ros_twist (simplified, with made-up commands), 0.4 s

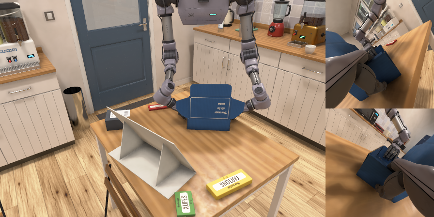R 329 -73 24, -2 25 -97, -6 97 25, 3, tips 17 44 120, 22 62 125, 5 61 124, -12 61 121, -32 65 109. L 311 165 29, 0 -44 -90, 2 90 -44, 25, tips 15 -26 124, 22 -67 124, 5 -66 123, -13 -67 121, -38 -92 108. Base. Camera 1527 -46 810, -85 -12 -51, -12 99 -4

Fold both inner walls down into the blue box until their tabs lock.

right_twist: {linear: {x: 0.000, y: 0.000, z: 0.000}, angular: {x: 0.00, y: 0.00, z: 0.00}}
right_gripper: {position: 0.000}
right_thumb: {thumb_x: 0.000, thumb_y: 0.000, thumb_z: 0.000}
right_index: {index_x: 0.000, index_y: 0.000, index_z: 0.000}
right_middle: {middle_x: 0.000, middle_y: 0.000, middle_z: 0.000}
right_ring: {ring_x: 0.000, ring_y: 0.000, ring_z: 0.000}
right_little: {little_x: 0.000, little_y: 0.000, little_z: 0.000}
left_twist: {linear: {x: 0.006, y: -0.006, z: 0.006}, angular: {x: 0.13, y: 0.00, z: 0.00}}
left_gripper: {position: 0.027}
left_thumb: {thumb_x: 0.000, thumb_y: -0.002, thumb_z: 0.000}
left_index: {index_x: 0.000, index_y: 0.000, index_z: 0.000}
left_middle: {middle_x: 0.000, middle_y: -0.004, middle_z: 0.000}
left_ring: {ring_x: 0.000, ring_y: 0.000, ring_z: 0.000}
left_little: {little_x: 0.004, little_y: 0.008, little_z: 0.002}
cmd_vel: {linear: {x: 0.000, y: 0.000}, angular: {z: 0.000}}
